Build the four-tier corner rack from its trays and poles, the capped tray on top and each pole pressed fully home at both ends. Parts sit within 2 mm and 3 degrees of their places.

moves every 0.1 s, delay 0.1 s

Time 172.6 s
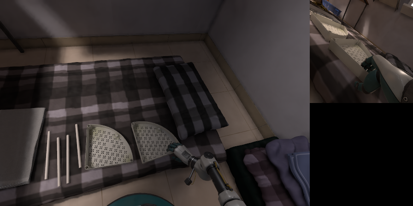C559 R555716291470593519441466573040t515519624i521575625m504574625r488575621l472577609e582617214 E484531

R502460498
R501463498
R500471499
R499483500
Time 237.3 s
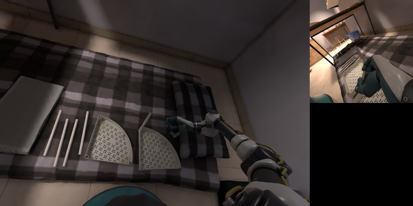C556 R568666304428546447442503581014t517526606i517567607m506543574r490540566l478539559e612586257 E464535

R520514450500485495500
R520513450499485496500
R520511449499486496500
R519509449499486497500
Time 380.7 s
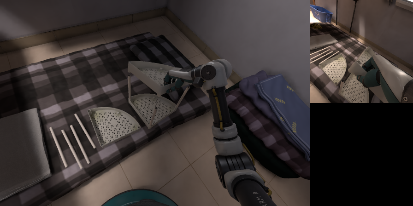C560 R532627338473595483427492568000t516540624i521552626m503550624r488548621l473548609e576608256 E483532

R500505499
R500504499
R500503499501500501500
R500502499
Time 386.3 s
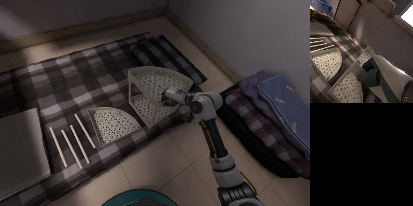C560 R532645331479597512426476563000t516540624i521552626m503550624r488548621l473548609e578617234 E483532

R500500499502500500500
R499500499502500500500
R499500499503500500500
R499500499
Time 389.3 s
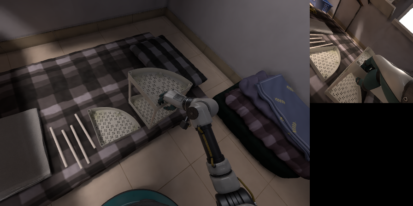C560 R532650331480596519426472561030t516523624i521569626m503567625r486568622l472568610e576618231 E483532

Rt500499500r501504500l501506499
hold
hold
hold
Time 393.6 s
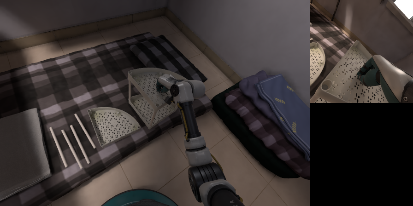C560 R528650353487598517441479578000t515544623i521552626m504549625r487551622l472553609e556618249 E483532

R500499499
R500501499i500498499
R499503499
R499504500m500499500
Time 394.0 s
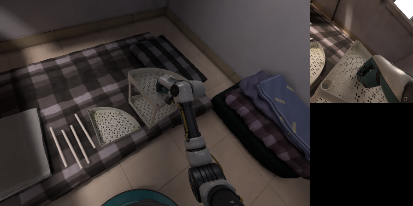C560 R528651353487598517441479578000t514541623i522551625m504550625r487551622l472553609e556618249 E483532

R500504499
R500504499t501507498i499495498m501498499
R500505499t503519492i498488495m501495497
R499506500t504529484i498481491m501491495
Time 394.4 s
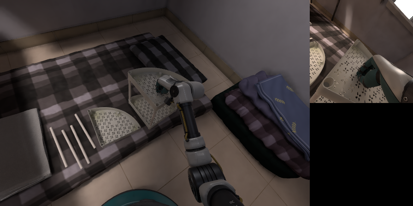C560 R528652354487598517441478578000t515545622i522551626m504549624r487551622l472553609e556618249 E483532

R499507499t505529484
R500508498i498481491
R500509498t506527485
Rt506527485i499480490m501492496
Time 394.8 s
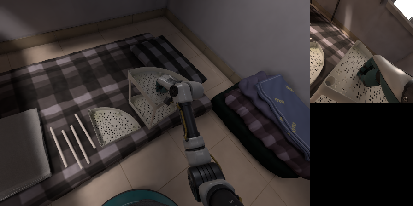C560 R528652355486597518441477577000t514548621i521551626m504549624r487551622l472553609e555618250 E483532

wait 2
R501507496
R501504496t505522487i497484492m501493497
R501501496t503515492i498488495m501496498
R500498497t502507497i499493498m501498500
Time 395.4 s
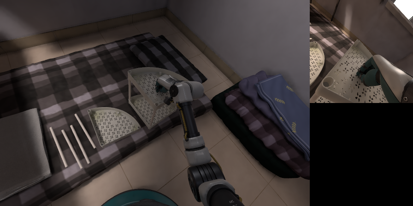C560 R528651354487598517441478578000t514548621i523550625m503549624r487551622l472553609e556618249 E483532

R500494498t501498500i499498500m501500501
R500489499t500495501i499499500m500501501
R500480499t500496500
R500473499
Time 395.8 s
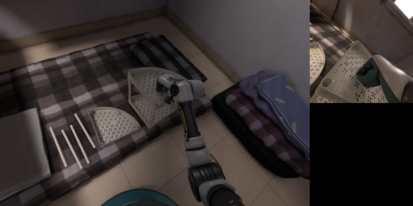C560 R528648353487598517441479578000t514543622i523551626m504550625r487551622l472553609e556617249 E483532

R500467499t500499500
R500464499
R500468499m500499500
R499476500
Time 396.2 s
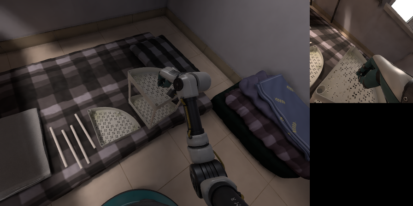C560 R528635353487598517441479578000t514542622i523550626m503550625r487551622l472553609e557616252 E483532

R499486500
hold
Rt501501500
R500499499m501499499
Ri499499499
hold
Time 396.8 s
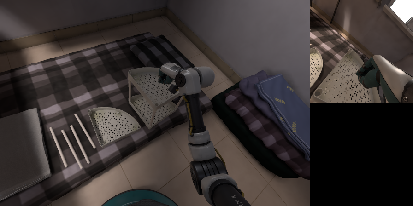C560 R528632353487598517441479578000t514542622i523550626m504550625r487551622l472553609e557615253 E483532

Ri499499500
R500499499
hold
Ri500498499
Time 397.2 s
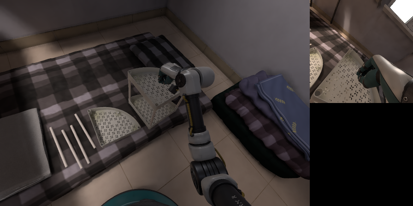C560 R528632353487598517441479578000t514542622i522551626m504550625r487551622l472553609e557615253 E483532

Rt501501500
hold
Rt501500501i500501501
Rt501492502i501513503m500494493r501496497l501499500
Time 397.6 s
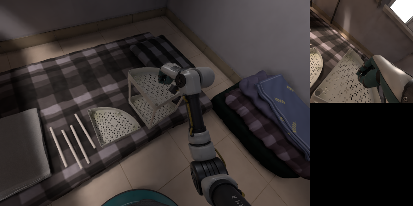C560 R528632353487598517441479578000t514542622i522551626m504550625r487551622l472553609e557615253 E483532

Rt499472504i498534503m501487475r503486482l505491493
Rt497458502i494546498m502491459r503484461l510483475
Rt500456498i495538496m501500463r502494454l507487460
Ri495522495r500505468l501498463
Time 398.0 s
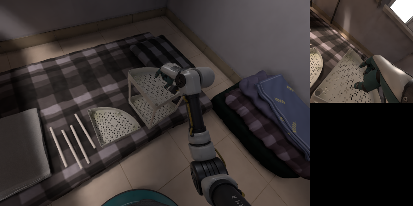C560 R528632353487598517441479578051t513502626i518597626m506539583r491534581l481536583e557615253 E483532

Rr499506486
Rm500502497r499502496l499502494
Rm500502497l500500498
R504495498500500499500t500515501i499488502l500500498
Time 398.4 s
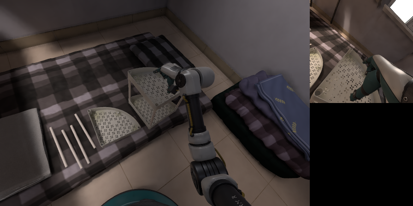C560 R528632353487598517441479578071t515488623i516606624m506543575r490540567l479539562e557615253 E483532

R512490496501500498500t500517500
R522484492502501495500t501514496i500488500
R532480487502501492500t500510491i500489492
R539481481500502489500t501511484i500489486
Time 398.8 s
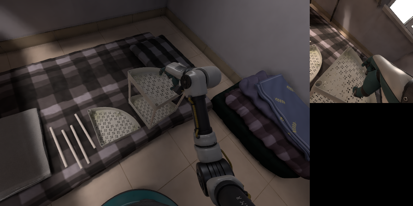C560 R537627350494598519440481578043t515508620i515588623m506544574r490540567l479539560e565615251 E483532

R543487475497503487500t501510487i501489484
R544496471495505486500t501511492i501490490
R544505469492507486500t501510497i502490496
R541513469490508486500t501505499i501494499
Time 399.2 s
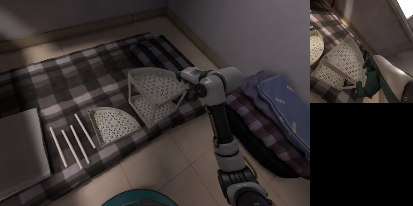C560 R555625339513598512444498583021t517522607i516573608m506544574r490540567l479539560e581612245 E483532

R539518470489510487500t500501500i501495500
R537521471489511488500i500497500
R535523472489512488500
R534524472488512489500t500500499
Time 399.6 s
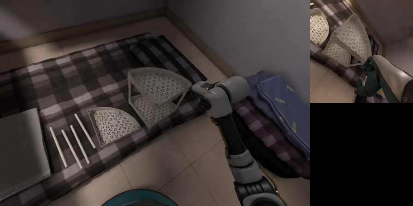C560 R571634326530595493458520589018t517523607i517568608m506544574r490540567l479539560e589610237 E483532

R533525471488513490500t500504498i501495498m500500498r500501498l500500498
R533525470489513490500t500501500i500498500m500500499r500500499l500500499
R531525470490513490500t500504500i500497499m500500499r500500498l500500498
R530525469490514490500t500500501i499503501m500500501r500500501l500500501
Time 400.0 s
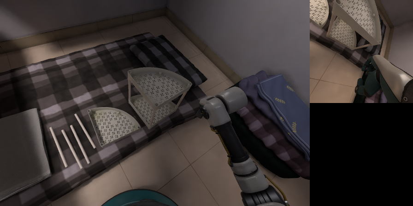C560 R585645313539587471479539590014t517526606i517566607m506544573r490540565l479539559e592609231 E483532

R530525469491514490500
R530524468491514490500
R529523466491514490500
R528523465492515489500
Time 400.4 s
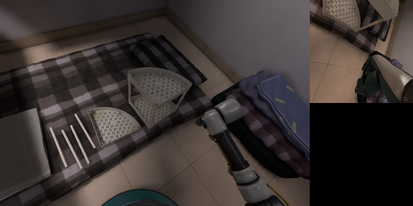C560 R598655299543576452504552585015t517526606i517568608m506543574r490540566l478539560e594609224 E483532

R528523463492514489500
R528522462492514489500
R529521461493514488500
R528521459493514488500
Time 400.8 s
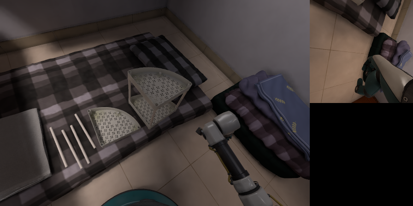C560 R609665283542563435529558576015t517526606i517568608m506543574r490540566l478539560e594610217 E483532

R528520458493514487500
R528518457494513487500
R528517455495513486500
R527515455495512486500
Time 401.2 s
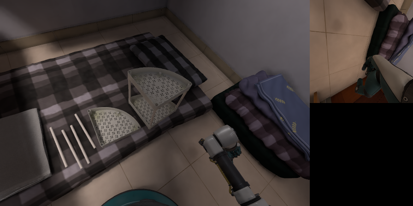C560 R621673264538549422554557562015t517526606i517568608m506543574r490540566l478539560e594610211 E483532

R527515453495512486500
R527513452496511486500
R527511452497510485500
R526509451497509485500
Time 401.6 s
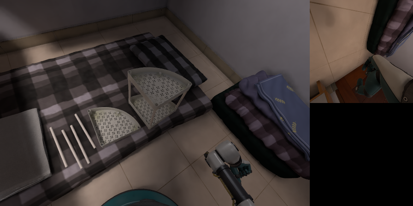C560 R631679244533537413573548548015t517526606i517568608m506543574r490540566l478539560e594609205 E483532

R527508450497508485500
R527506450498508485500
R526504450499507485500
R526502450499506485500
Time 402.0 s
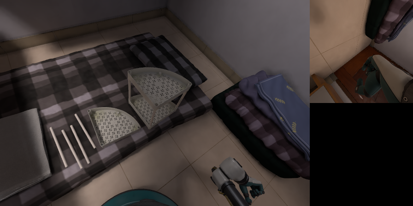C560 R642682224529527408587532537015t517526606i517568608m506543574r490540566l478539560e594608198 E483532

R526500450499505485500
R526498450500505485500
R526496450500504485500
R527493450501503485500
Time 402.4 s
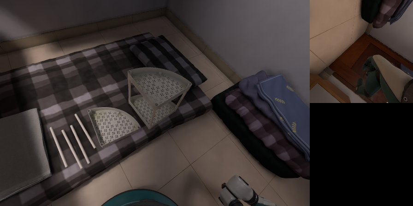C560 R653682203528520406594513530015t517526606i517568608m506543574r490540566l478539560e594606193 E483532

R526491450502503486500
R526489450502502486500
R526488451502501486500
R526485451503501486500
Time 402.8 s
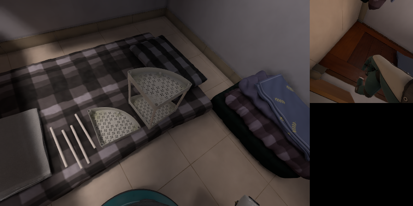C560 R664678182528516405596493527015t517526606i517568608m506543574r490540566l478539560e594604189 E483532

R526483453504501487500
R526480453505501487500
R525479454505500487500
R525477455505500487500
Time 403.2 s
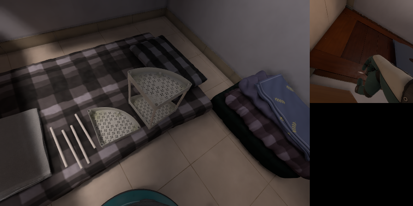C560 R674671163530516406593473525015t517526606i517568608m506543574r490540566l478539560e595601185 E483532

R523476459506499488500
R519478467506499490500
R514482475504499492500
R509488485503500495500
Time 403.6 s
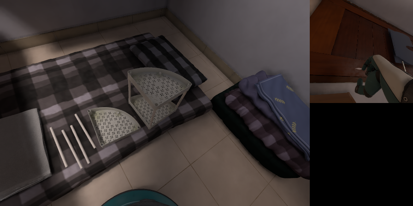C560 R683663148534518408588458524015t517526606i517568608m506543574r490540566l478539560e596599183 E483532

R503493493
hold
hold
hold
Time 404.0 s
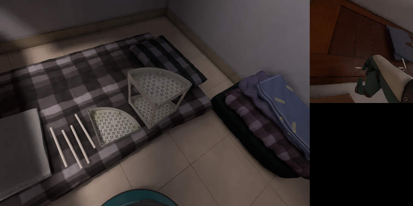C560 R684662146534519408587456523015t517526606i517568608m506543574r490540566l478539560e597598182 E483532

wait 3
R498498500
hold
R499497500
hold
hold
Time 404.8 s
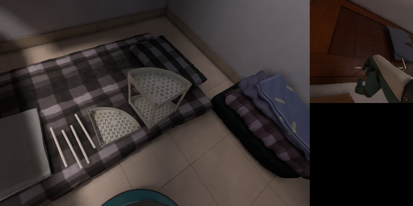C560 R683661147534519408587456523015t517526606i517568608m506543574r490540566l478539560e597598182 E483532

B500504506
B499510516
B498519529
B497526540
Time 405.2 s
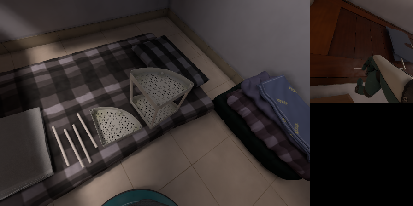C560 R683662146534519408587456523015t517526606i517568608m506543574r490540566l478539560e595597182 E483532

B497533551
B496539560
R499498500 B495544567
B494547574
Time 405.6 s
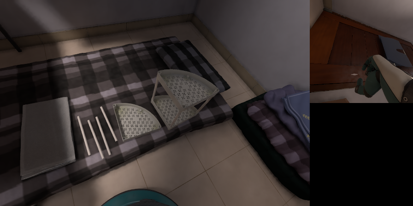C560 R683661146534519408587456523015t517526606i517568608m506543574r490540566l478539560e594597182 E483532

B493549578
B493551580
B493551580
B493551579
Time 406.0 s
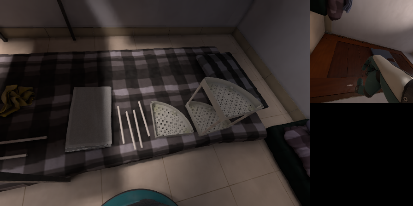C560 R683661146534519408587456523015t517526606i517568608m506543574r490540566l478539560e594598183 E483532

B493549576
B494546571
B495540564
B496535556
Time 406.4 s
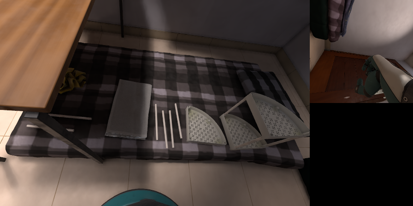C560 R684661147534519408587456523015t517526606i517568608m506543574r490540566l478539560e595598183 E483532

B497528545
B498522534
B499515523
B499507511
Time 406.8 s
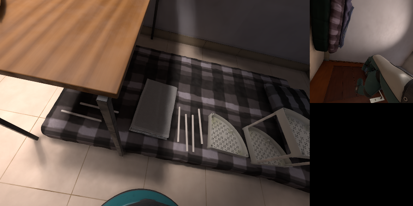C560 R684661147534519408587456523015t517526606i517568608m506543574r490540566l478539560e597598182 E483532

B502503507
B507505513
B513510525
B519515537
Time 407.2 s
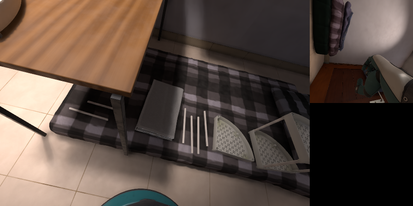C560 R683662147534519408587456523015t517526606i517568608m506543574r490540566l478539560e595598184 E483532

B524520548
B528524558
B532527566
B535530573
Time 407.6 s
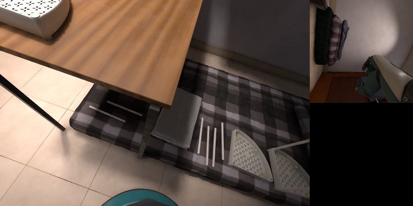C560 R683662147534519408587456523015t517526606i517568608m506543574r490540566l478539560e595598185 E483532

B537532577
B538534581
B539534581
B539534581
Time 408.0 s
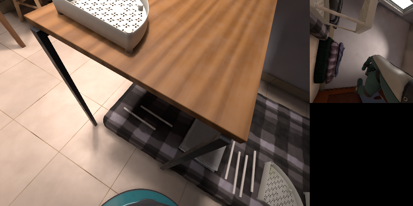C560 R683661147534519408587456523015t517526606i517568608m506543574r490540566l478539560e594598186 E483532

B537532577
B535530573
B532528567
B529525559
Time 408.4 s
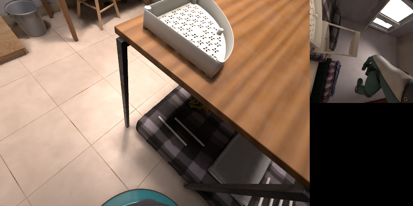C560 R683661146534519408587456523015t517526606i517568608m506543574r490540566l478539560e595598185 E483532

B524520550
B519515540
B514511528
B508507517
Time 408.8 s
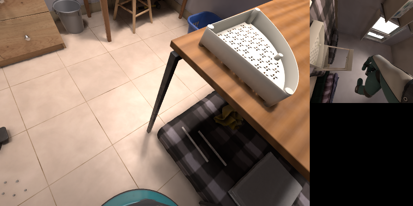C560 R684661146534519408587456523015t517526606i517568608m506543574r490540566l478539560e596598183 E483532

hold
hold
hold
hold
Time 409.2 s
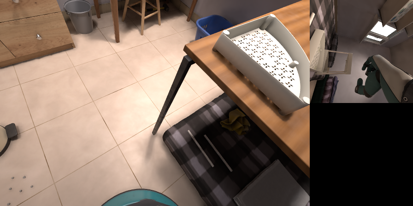C560 R683662147534519408587456523015t517526606i517568608m506543574r490540566l478539560e597598182 E483532

hold
R499502499503499502500
R498508498506497505500
R496514497509495508500
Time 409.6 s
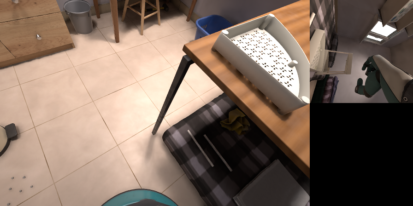C560 R683663146534522409587457523015t517526606i517568608m506543574r490540566l478539560e597596180 E483532

R493518498512495510500
R489520498514495513500
R485520499514495514500
R481518500514495514500
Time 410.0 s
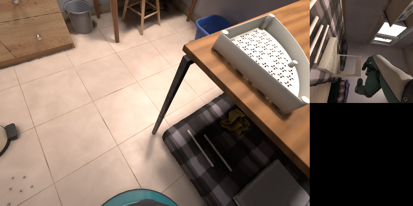C560 R680672146536542417592467523015t517526606i517568608m506543574r490540566l478539560e598589172 E483532

R477517503514496515500
R473515504513497515500
R470514505513498515500
R467512506513498516500
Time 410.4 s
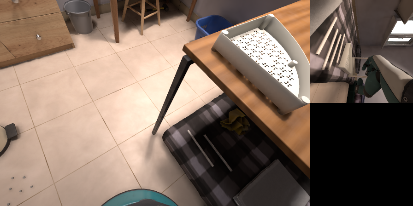C560 R670680148529564429596482523015t517526606i517568608m506543574r490540566l479539560e599579165 E483532

R464509508513498517500
R460506511512499517500
R457504513512499517500
R454502515511499517500
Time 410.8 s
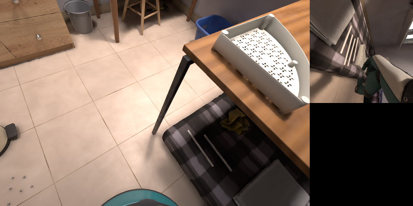C560 R654685153514580442597501523015t517526606i517568608m506543574r490540566l479539560e600568160 E483532

R453499516511499517500
R450496519511498518500
R449493520510498518500
R449491523509497517500
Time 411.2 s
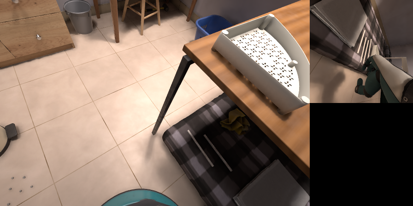C560 R633685161494589456594520528015t517526606i517568608m506543574r490540566l479539560e601558156 E483532

R450489525509497516500
R451487526509496515500
R452486528509495514500
R454485530508494513500
